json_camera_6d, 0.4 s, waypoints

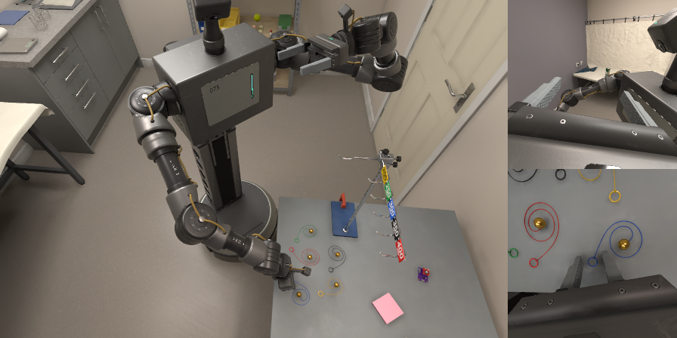R 143 411 1045, 36 52 77, 8 81 -59, 36. L 97 -263 687, -91 38 -16, -37 -59 72, 110. Base. Camera 1106, -2 -59 -81
{"right": {"position": [0.143, 0.411, 1.045], "rotation": [0.928, -0.276, -0.252, 0.081, 0.807, -0.585], "gripper": 0.036}, "left": {"position": [0.097, -0.263, 0.687], "rotation": [-0.177, -0.717, -0.674, -0.370, -0.586, 0.721], "gripper": 0.110}, "base": [0.000, 0.000, 0.000]}

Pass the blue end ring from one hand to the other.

{"right": {"position": [0.144, 0.413, 1.048], "rotation": [0.928, -0.274, -0.253, 0.079, 0.807, -0.586], "gripper": 0.015}, "left": {"position": [0.098, -0.263, 0.686], "rotation": [-0.177, -0.717, -0.675, -0.370, -0.587, 0.720], "gripper": 0.110}, "base": [0.000, 0.000, 0.001]}
